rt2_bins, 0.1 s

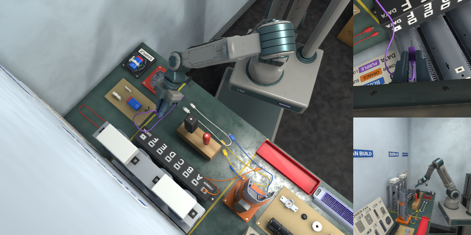R 451 -331 223, 69 -16 -70, 48 83 28, 10. Camera 804 -52 1351, -30 -17 -94, -37 93 -5

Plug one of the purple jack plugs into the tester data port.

0 138 122 117 115 133 128 255
